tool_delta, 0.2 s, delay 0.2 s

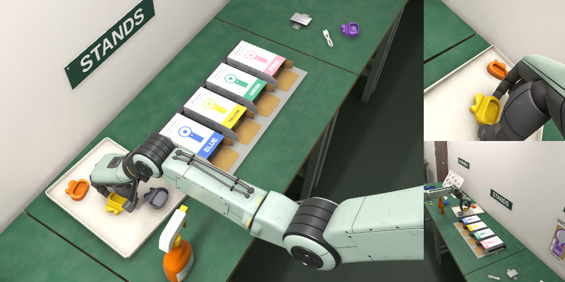R -254 983 565, -1 100 0, -90 -1 44, 32, tips 19 20 149, 19 90 150, 8 52 80, -13 49 72. Base. Camera 1008, -2 80 60, 100 3 0

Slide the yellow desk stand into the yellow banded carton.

R477498472499500485485t501516497i502484497m500501496r500501496 B500500500
